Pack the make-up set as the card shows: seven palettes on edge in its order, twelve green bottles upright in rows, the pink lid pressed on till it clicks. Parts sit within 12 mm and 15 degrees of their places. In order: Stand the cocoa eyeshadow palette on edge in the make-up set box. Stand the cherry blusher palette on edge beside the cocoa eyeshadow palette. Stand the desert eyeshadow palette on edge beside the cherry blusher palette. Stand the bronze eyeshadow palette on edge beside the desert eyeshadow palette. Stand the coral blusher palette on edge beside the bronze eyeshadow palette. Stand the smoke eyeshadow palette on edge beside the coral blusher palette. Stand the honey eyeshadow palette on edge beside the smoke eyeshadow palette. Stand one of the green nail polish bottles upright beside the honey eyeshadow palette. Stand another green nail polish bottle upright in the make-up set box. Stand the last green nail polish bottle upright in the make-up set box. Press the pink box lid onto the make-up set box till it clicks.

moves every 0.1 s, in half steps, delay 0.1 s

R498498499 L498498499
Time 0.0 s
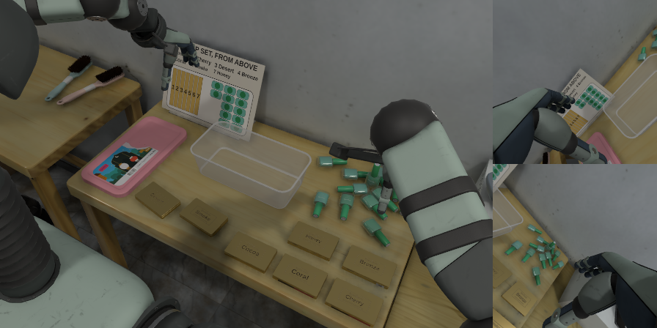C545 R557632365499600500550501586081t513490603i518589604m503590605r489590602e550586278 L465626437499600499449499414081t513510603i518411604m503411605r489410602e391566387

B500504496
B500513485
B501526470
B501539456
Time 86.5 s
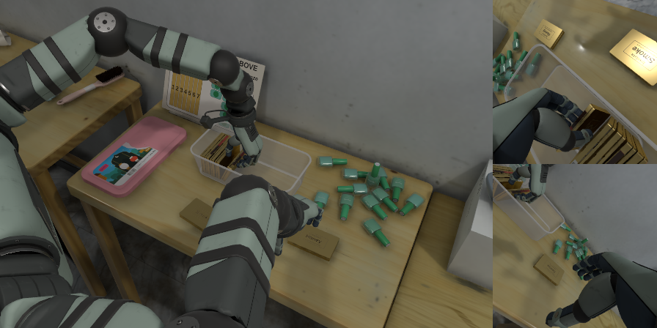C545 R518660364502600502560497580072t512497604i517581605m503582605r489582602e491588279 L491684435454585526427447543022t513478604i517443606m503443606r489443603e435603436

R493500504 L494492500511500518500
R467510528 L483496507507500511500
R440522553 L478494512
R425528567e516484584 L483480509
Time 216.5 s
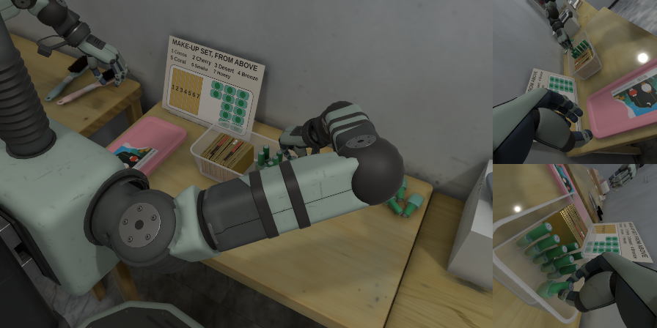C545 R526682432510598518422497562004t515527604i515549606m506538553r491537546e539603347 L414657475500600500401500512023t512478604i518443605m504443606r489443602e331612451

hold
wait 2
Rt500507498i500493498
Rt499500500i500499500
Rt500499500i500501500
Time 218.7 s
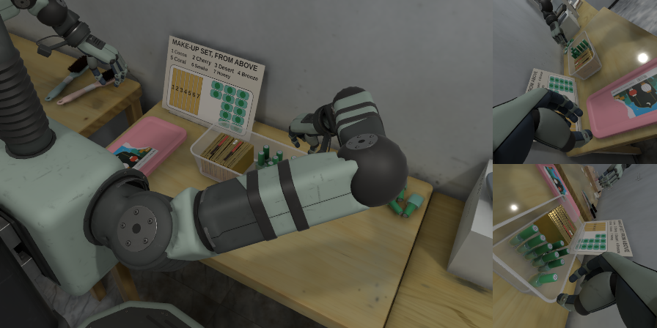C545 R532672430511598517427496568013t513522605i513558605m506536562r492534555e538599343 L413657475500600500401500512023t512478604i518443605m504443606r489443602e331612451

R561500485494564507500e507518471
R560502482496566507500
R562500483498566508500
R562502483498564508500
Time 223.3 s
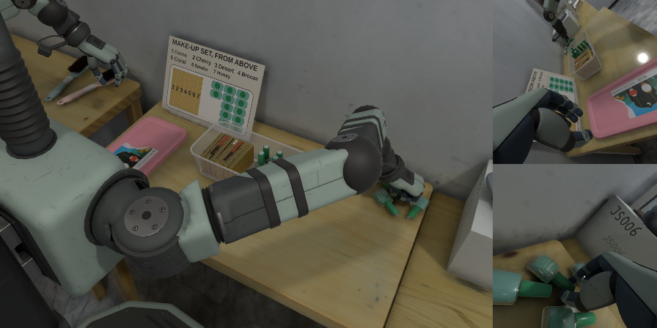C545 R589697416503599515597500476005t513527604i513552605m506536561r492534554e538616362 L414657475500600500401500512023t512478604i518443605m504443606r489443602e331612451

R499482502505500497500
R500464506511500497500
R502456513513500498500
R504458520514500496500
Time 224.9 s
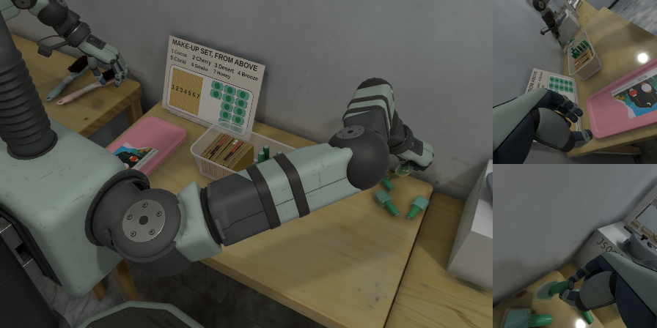C545 R591677424506595530598500480003t513528604i513551605m506536558r492534552e538609358 L414657475500600500401500512023t512478604i518443605m504443606r489443602e331613451

R499448498487438500500m500500498r500500498
R494450498485436500500
R487450500486438498500
R480454502487438496500m500501499r500501499
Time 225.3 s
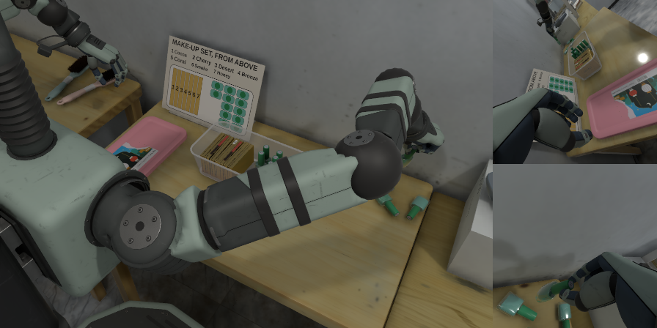C545 R590665424495598520597500525003t513528604i513551605m506537556r492534550e538602349 L414657475500600500401500512023t512478604i518443605m504443606r489443602e331612451

R460468502487438494500
R439484501490438493500
R431494500490438491500
R430494502490438491500e502502473
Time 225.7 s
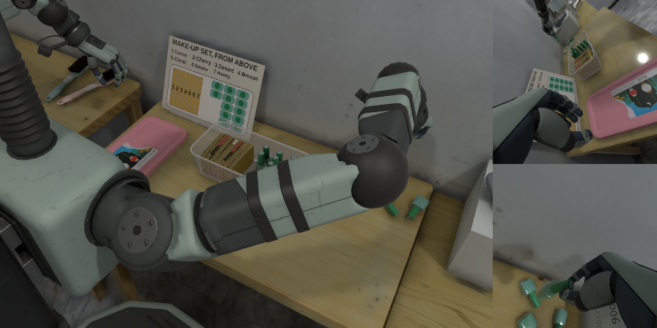C545 R580660424493599509575499566003t513528604i513551605m506537555r492535549e538599342 L414657475500600500401500512023t512478604i518443605m504443606r489443602e331612451

R428496503491438489500
R429498501493438489500i501493498
R429496501495436488500
R429496501495438488500t500507498i501492498m500500499r500501499
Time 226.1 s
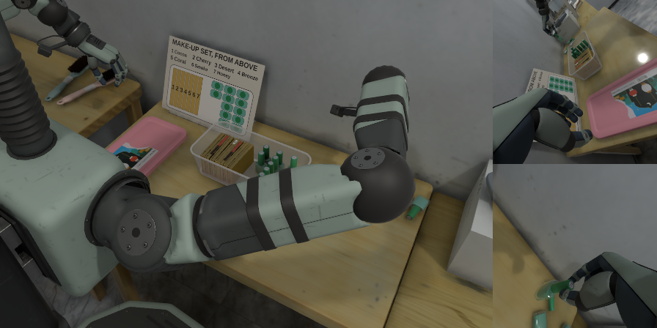C545 R565659425500600501536499593003t513528604i513551605m506538555r492535549e538598336 L414657475500600500401500512023t512478604i518443605m504443606r489443602e331612451

R427494501498438487500t500506498i501494498
R427496499498438487500
R429496500500438487500
R429498500502438488500
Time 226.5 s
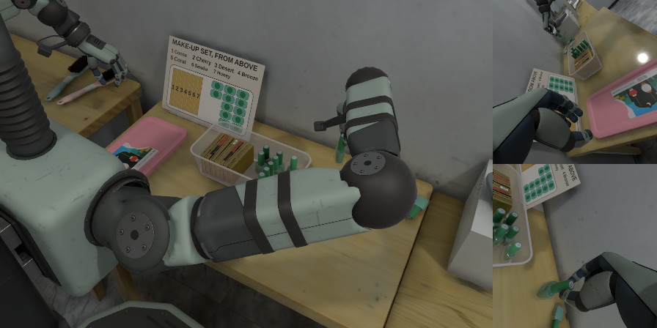C545 R549659425510599501490500599004t513528604i513551605m506538554r492536548e537597333 L414657475500600500401500512023t512478604i518443605m504443606r489443602e331612451

R429496500503438489500
R429496500505438489500e501502502
R432500498505438489500
R439504496507438490500
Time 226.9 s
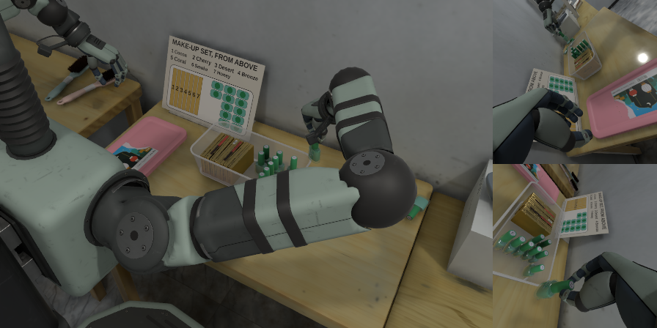C545 R534658425517598511445500584003t513528604i513551605m506538554r492536548e537596333 L414657475500600500401500512023t512478604i518443605m504443606r489443602e331612451

R444504498509438490500
R452506498511442493500
R471506498506464495500
R490502497
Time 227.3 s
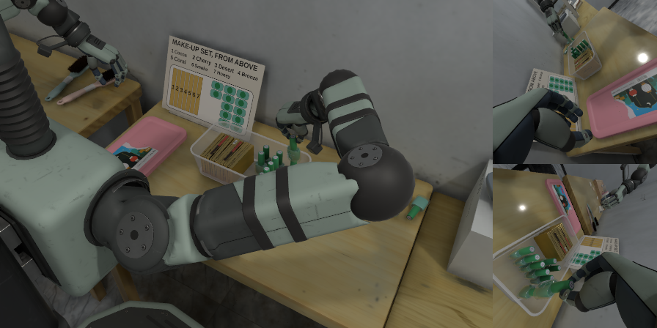C545 R523659426515596525415500553003t513528604i513551605m506538554r492536548e537596335 L414657475500600500401500512023t512478604i518443605m504443606r489443602e331612451

hold
hold
hold
hold
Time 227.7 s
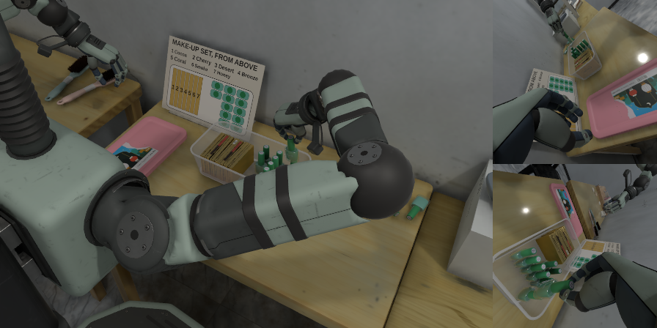C545 R523659426515596525414500551003t513528604i513551605m506538554r492536548e536595336 L414657475500600500401500512023t512478604i518443605m504443606r489443602e331612451

hold
R501506502493498510500
R505514506487498521500
R505530506488498517500
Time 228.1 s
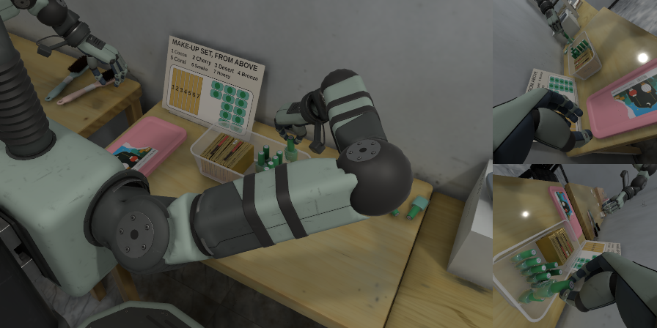C545 R523660426510597522414497551003t513528604i513551605m506538554r492536548e537595337 L413657475500600500401500512023t512478604i518443605m504443606r489443602e331612451

R502542501
R501548498
R499548496500500500500
R499548498
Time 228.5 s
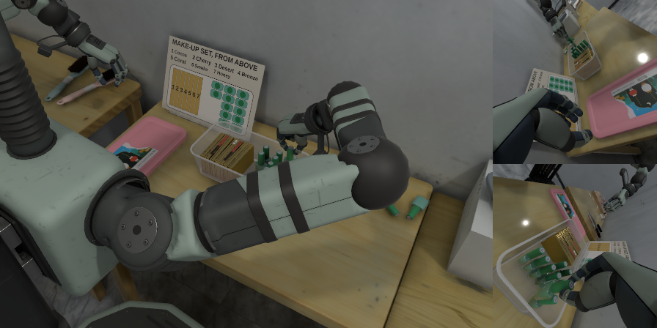C545 R523670427504598518414495550003t513528604i513551605m506538554r492536548e538599342 L414657475500600500401500512023t512478604i518443605m504443606r489443602e331612451

R500548500
R501540504
R500528506e504518514
R501518504e503514509
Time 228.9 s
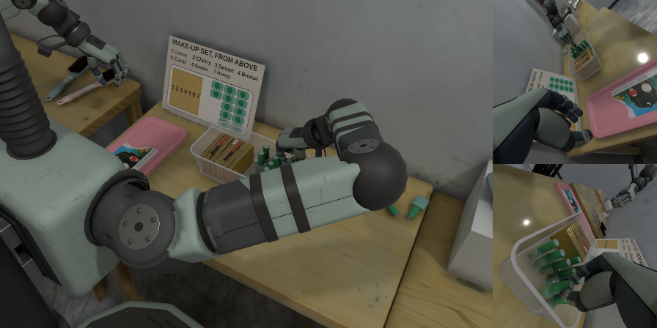C545 R523679427504598518414495550003t513528604i513551605m506538554r492536548e539603345 L414657475500600500401500512023t512478604i518443605m504443606r489443602e331612451

R500512500e502510507
R499506498
Rt501506499
hold
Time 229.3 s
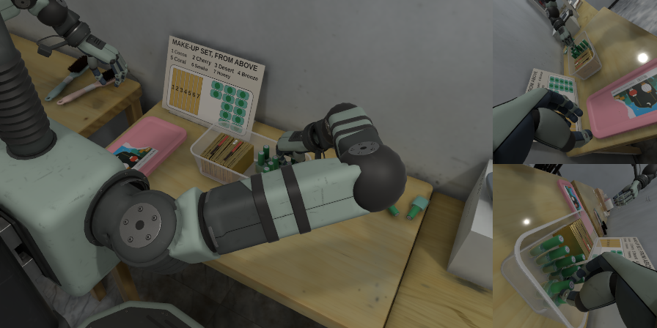C545 R523682428504598518414495550003t513528604i513551605m506538554r492536548e539605346 L414657475500600500401500512023t512478604i518443605m504443606r489443602e331612451

hold
hold
Rt500503499i500497499
Rt500500499i500499500
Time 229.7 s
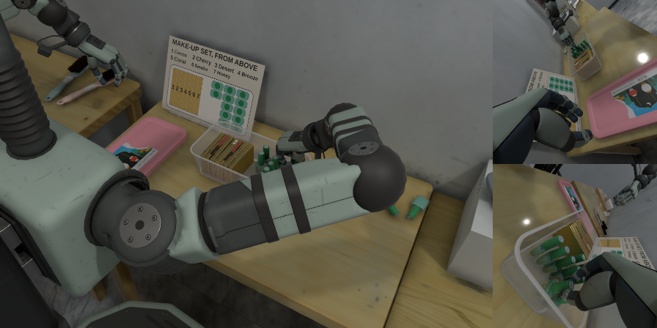C545 R523682428504598518414495550004t513528605i513551605m506538554r492536548e539605346 L414657475500600500401500512023t512478604i518443605m504443606r489443602e331612451

Rt500499500i500501500
Rt500499500
Rt500499500i500501500
Rt500499500i500501500
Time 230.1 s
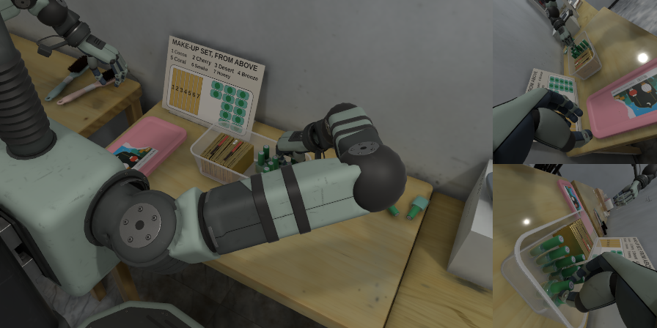C545 R523682428504598518414495550006t513526605i513552605m506538554r492536548e539605346 L414657475500600500401500512023t512478604i518443605m504443606r489443602e331612451

Rt500496500i500504500
Rt500496500m500500501r500500501
Rm500498503r500499504
Rt500498500m499500505
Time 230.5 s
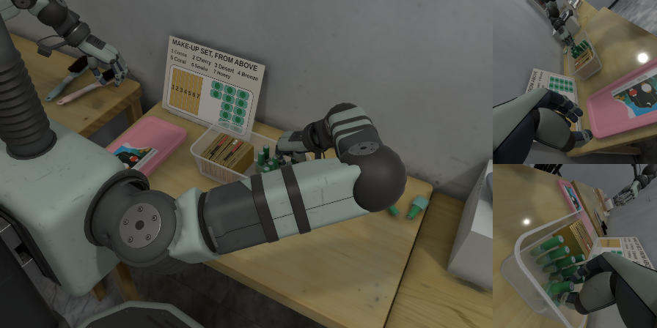C545 R523682428504598518414495550011t513523605i513556605m506537555r492536549e539605346 L414657475500600500401500512023t512478604i518443605m504443606r489443602e331612451

R499486498m499500505r500499504
R499464498m500500505r500499504
R511454497501516502500
R530458497500542508500i499500500m500500502
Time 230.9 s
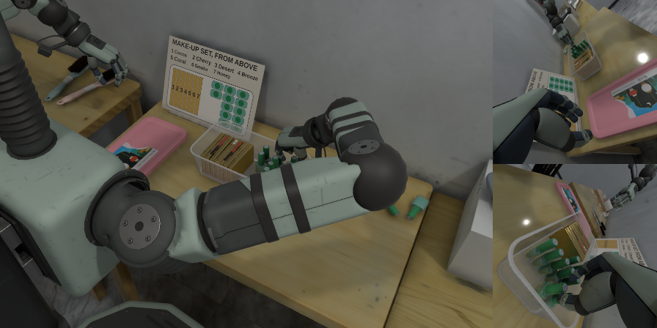C545 R523677428504598518414494551012t513522605i513557605m505536561r492534554e539603345 L414657475500600500401500512023t512478604i518443605m504443606r489443602e331612451

R548470494498560512500
R562482494500564513500
R575492495500564513500
R581500495500566513500
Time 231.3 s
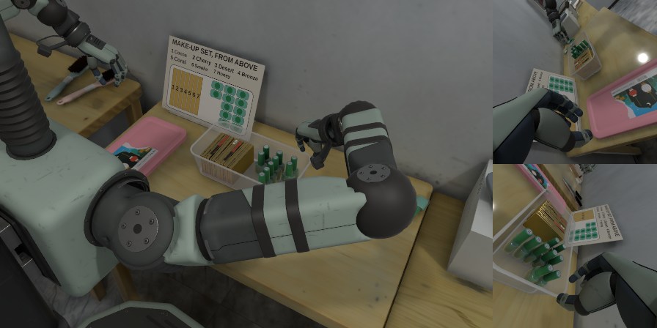C545 R535672427503599516445489583012t513522605i513557605m505536562r492534555e540604335 L414657475500600500401500512023t512478604i518443605m504443606r489443602e331612451

R583504494500566513500
R584504492500564513500e504522487
R584502492499564510500
R583504494499566510500
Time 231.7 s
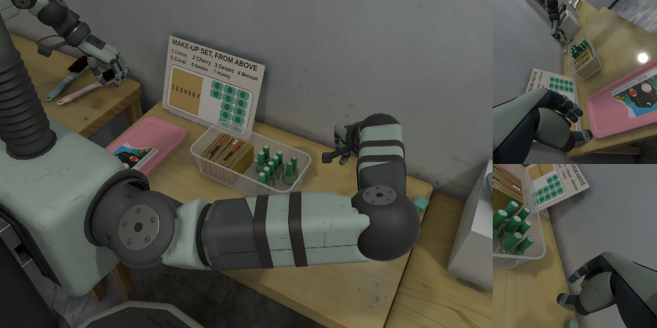C545 R553673426501599514492486599012t513522605i512557605m505536562r492534555e540609330 L414657475500600500401500512023t512478604i518443605m504443606r489443602e331612451

R583502494500566513500
R583502494500564513500
R579506495499564510500
R569516494499566510500
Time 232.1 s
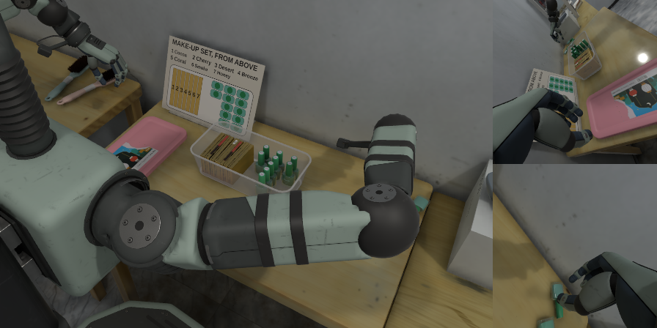C545 R572674425498599513541489590012t513522605i512557605m505536562r492534555e541609332 L414657475500600500401500512023t512478604i518443605m504443606r489443602e331612451

R556528494498566512500
R543538496498564512500
R528544498499564510500
R513552498501566511500e500522556
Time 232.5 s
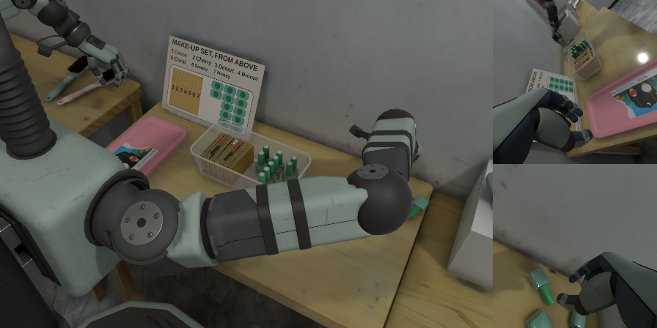C545 R583681424495599514580496560012t513522605i512557605m505536562r492534555e541610340 L414657475500600500401500512023t512478604i518443605m504443606r489443602e331612451

R502542499502552509500e498520548
R498520499e498510527
R498502499500506500500e498502512
Re499502504
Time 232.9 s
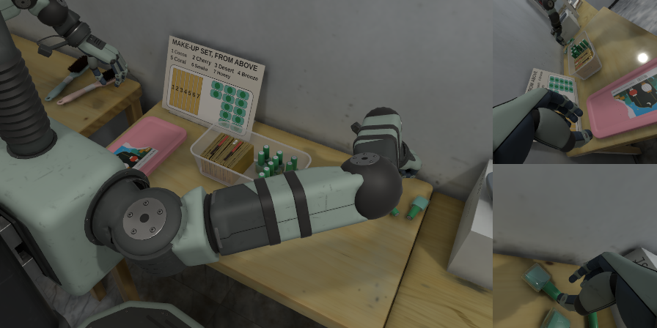C545 R584688424494599515594500534012t513522605i512557605m505536562r492534555e541613349 L414657475500600500401500512023t512478604i518443605m504443606r489443602e331612451

hold
R499500498
R499508498
R501522498
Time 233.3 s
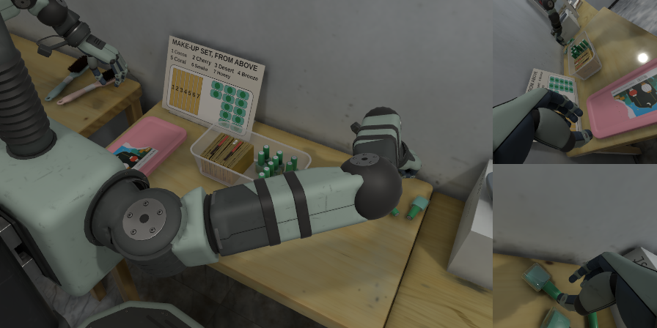C545 R584688424494599515594500534012t513522605i512557605m505536562r492534555e541613349 L414657475500600500401500512023t512478604i518443605m504443606r489443602e331612451

R502530499498502499500
R501530498
R501526498
R499524498
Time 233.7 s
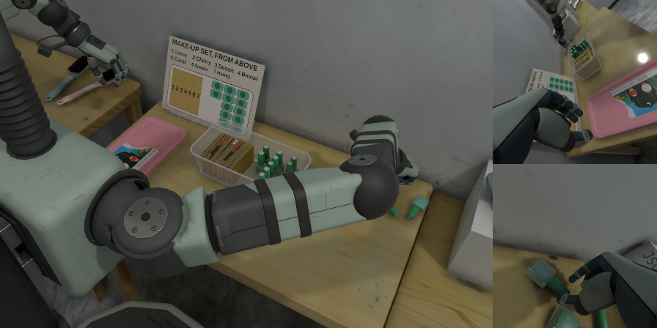C545 R585695424495599514594500533012t513522605i512557605m505536562r492534555e541615351 L414657475500600500401500512023t512478604i518443605m504443606r489443602e331612451

R499516498
hold
hold
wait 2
Rt499503500i500497500
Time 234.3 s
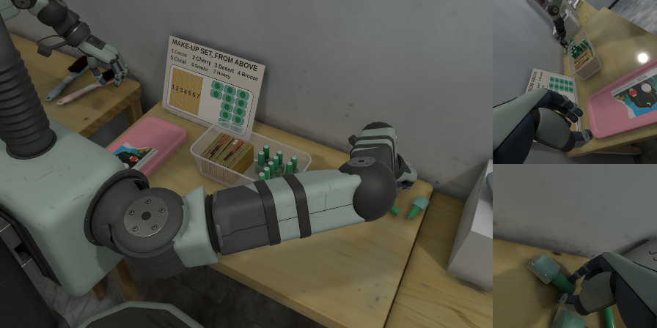C545 R585698424495599514594500533012t513522604i512557605m505536562r492534555e541617351 L414657475500600500401500512023t512478604i518443605m504443606r489443602e331612451

Rt499505500i500495500
hold
Rt500505500i501495500
Rt500505500i501495500
Rt500505500i501495500
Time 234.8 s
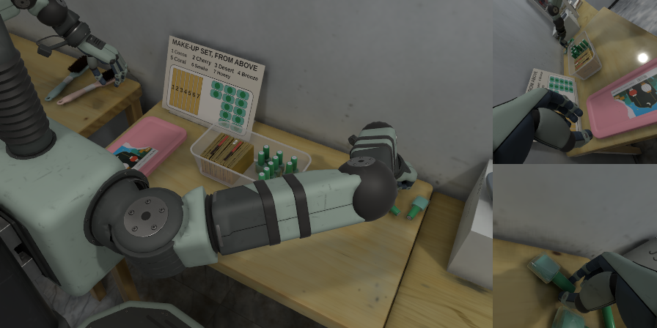C545 R584698424495599514594500533006t512525605i513552605m505536562r492534555e541617351 L413657475500600500401500512023t512478604i518443605m504443606r489443602e331612451

Rt500502499i500498499
Ri500499499m500500499r500500499
hold
R500500500
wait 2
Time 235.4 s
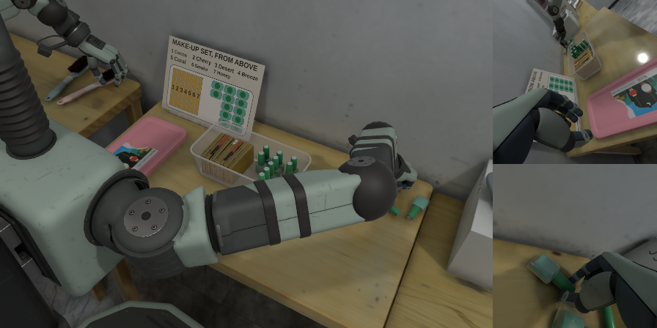C545 R585698424495599514594500533005t512526604i513551605m505537561r492534554e541617351 L414657475500600500401500512023t512478604i518443605m504443606r489443602e331612451

R498482501506500502500
R496466507511500503500
R493458515513500504500
R492456520513500504500
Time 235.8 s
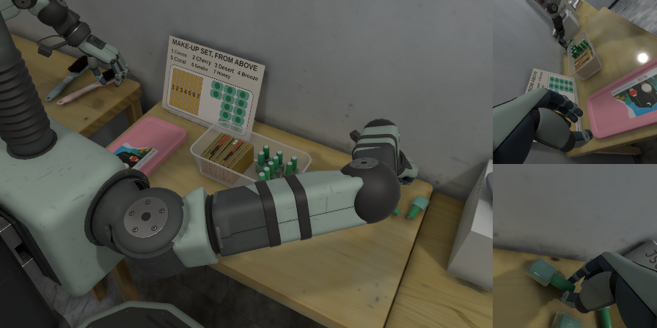C545 R584693426493598519594500533005t512526604i513551605m505537561r492534554e541616349 L414657475500600500401500512023t512478604i518443605m504443606r489443602e331612451

R489462528513500504500
R489470530513500504500
R492482519510500503500
R496492505m500500499
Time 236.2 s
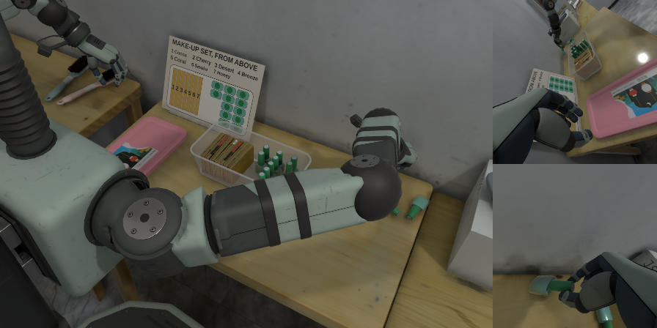C545 R582686432490595529594500533005t512526604i513551605m505537561r492534554e541614349 L414657475500600500401500512023t512478604i518443605m504443606r489443602e331612451

hold
hold
R499498498t501504499i500497499
R499490498t501507499i501495499m500500498r500500498
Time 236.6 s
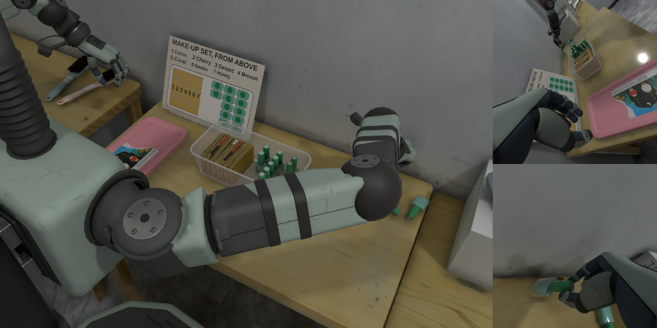C545 R582686432490595529594500533005t512526604i513551605m505537561r492534554e541614349 L414657475500600500401500512023t512478604i518443605m504443606r489443602e331612451

R499466498i501494498m500500497
R499442498500496500500r500500498
R499434498498476491500t501506498i501493498m500500497r500500498
R499438498498454485500r500500498e501486469
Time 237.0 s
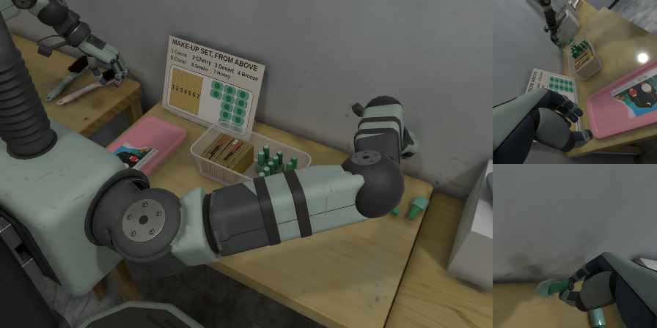C545 R582677432490595529593499536004t513527605i513550605m505537558r492534552e540611348 L414657475500600500401500512023t512478604i518443605m504443606r489443602e331612451

R494442498498444480500m500500498r500500498e502492467
R490442497498442480500
R476450495498442480500
R461460492498442480500m500500499r500501499
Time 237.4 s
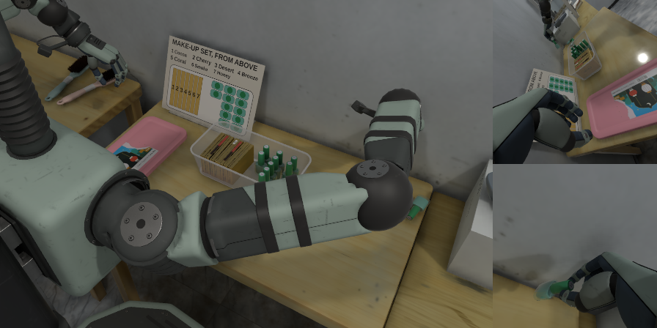C545 R581665432493597523570488571003t513527604i514550605m505537556r492534550e540607340 L414657475500600500401500512023t512478604i518443605m504443606r489443602e331612451

R441474488498442480500
R429484487499442481500
R423492485498442480500t501507498r500501499
R421494487498442480500t501509498i501492498m500500499
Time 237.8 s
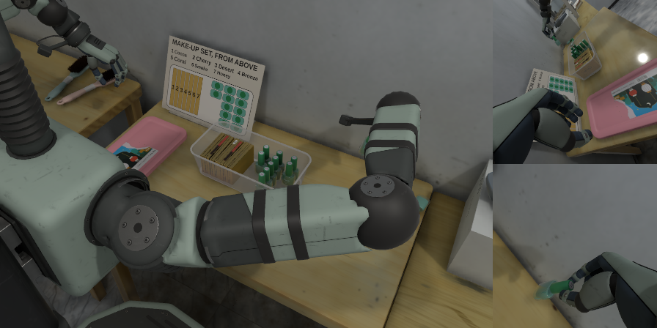C545 R568660430498598520531481593003t513527604i514550605m505537555r492535549e540606332 L414657475500600500401500512023t512478604i518443605m504443606r489443602e331612451

R419496486498442480500t501507498i501494498
R419496484497442482500t501508498i501492497r500500499
R421494485497442482500t501506499i501494498
R421496485498444480500t501508498i501493498e499500496
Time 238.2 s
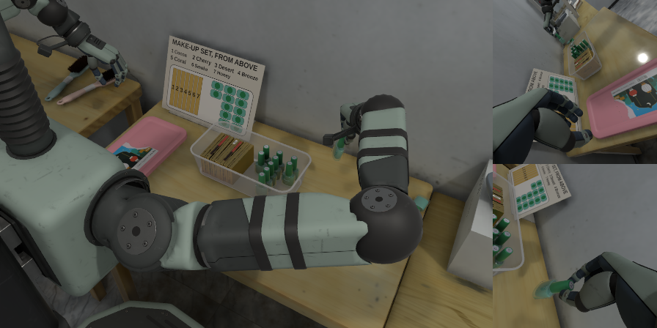C545 R550659427504598519485482597003t513528604i513550605m505537554r492536548e539605327 L414657475500600500401500512023t512478604i518443605m504443606r489443602e331612451

R419496484498444480500t501507498e499498504
R419496484497442482500t500506498i500494498e498488508
R423496485498442480500t500507498i501492498
R427500486498442480500t500506498i501494498
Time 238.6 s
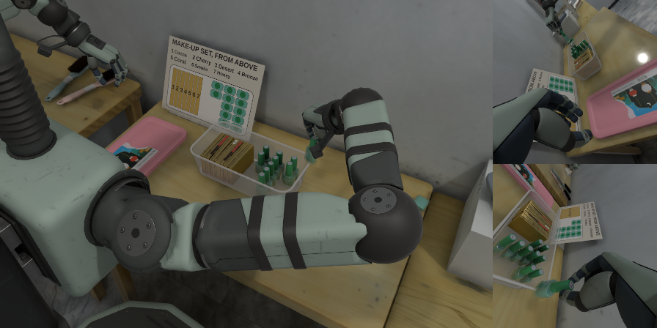C545 R533658423511597521443489582003t513528604i513550605m505537554r492536548e539604326 L414657475500600500401500512023t512478604i518443605m504443606r489443602e331612451

R433504488498442480500
R443508489497448482500
R467506492499468489500r500500501
hold
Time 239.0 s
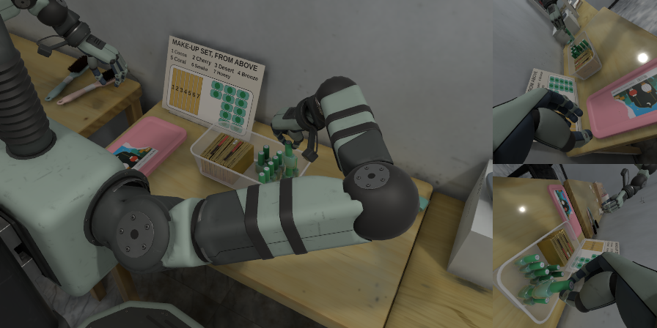C545 R520660421515596525415500553003t513527604i513550605m505537554r492536548e538599331 L414657475500600500401500512023t512478604i518443605m504443606r489443602e331612451

hold
R501498496499500502500
hold
hold
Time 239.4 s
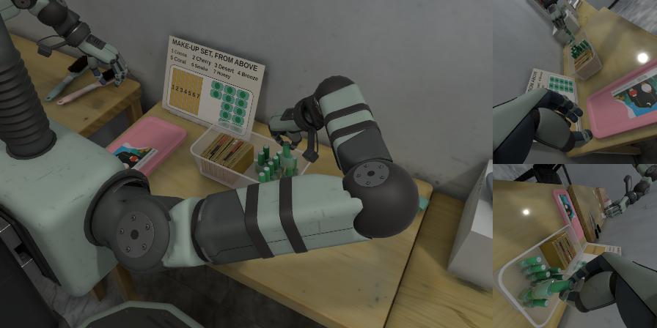C545 R520660421514596525414500551003t513527604i513550605m505537554r492536549e537598331 L414657475500600500401500512023t512478604i518443605m504443606r489443602e331612451

hold
R503508505495504509500
R506520508490508518500
R505534506493506515500
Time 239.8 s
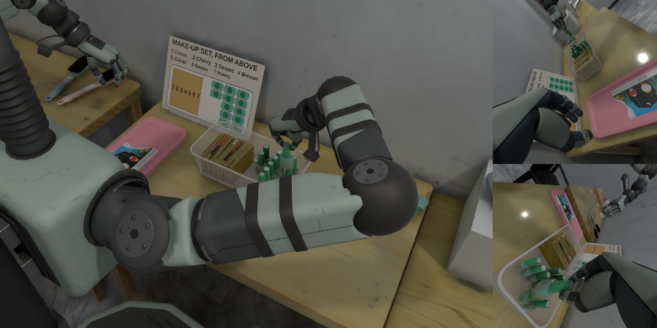C545 R520661422510597522415497553003t513527604i513550605m505537554r492536549e538599332 L413657475500600500401500512023t512478604i518443605m504443606r489443602e331612451

R500542500
R499544498
R499546498
R500546500
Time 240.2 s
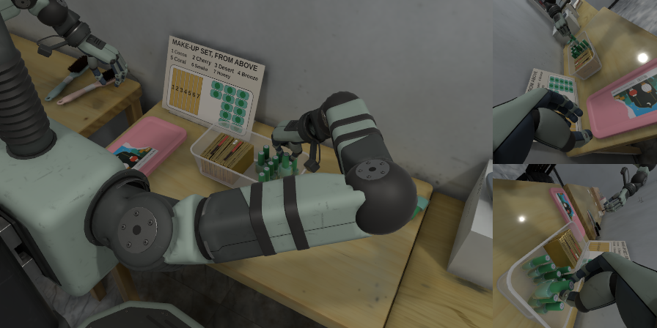C545 R520670422506598520416494554003t513527604i513550605m505537554r492536549e539602335 L414657475500600500401500512023t512478604i518443605m504443606r489443602e331612451

R500546500
R499538502
R500528506
R501518504
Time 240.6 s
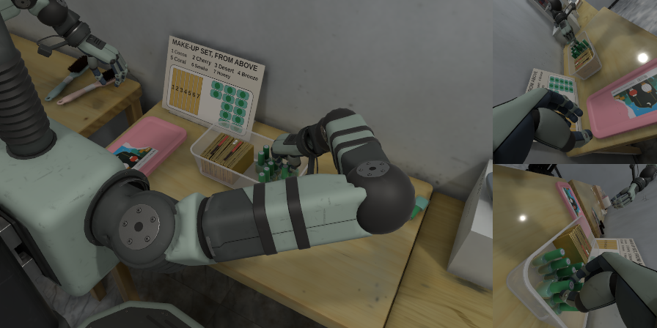C545 R520680423506598520416494554003t513527604i513550605m505537554r492536549e540605337 L414657475500600500401500512023t512478604i518443605m504443606r489443602e331612451

R500512500
R499506498
hold
hold
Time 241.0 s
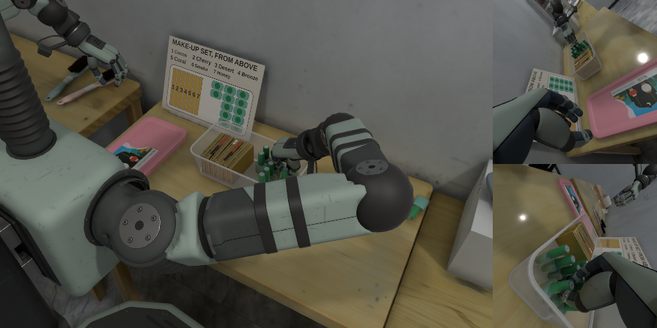C545 R520682424506598520416494554003t513527604i513550605m505537554r492536549e540607339 L414657475500600500401500512023t512478604i518443605m504443606r489443602e331612451

hold
Rt500503499i500497499
Rt501500500i500499500
Rt500499500i500501500
hold
Rt500499500i500501500
Rt500499500i500502500
Rt500495500i500505500
Rt500496500i500504500
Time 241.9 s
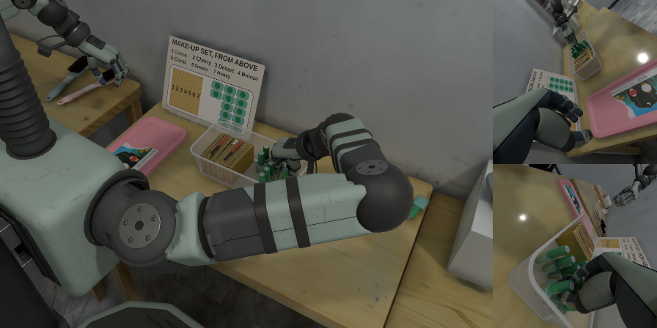C545 R520682423506598520416494554007t513525604i513552605m505537554r492536549e540607339 L414657475500600500401500512023t512478604i518443605m504443606r489443602e331612451

Ri499504500m500500502r500499501
Rm500500504r500499504
R501486498m500500503r500499504
R501466498m500498504r500499504
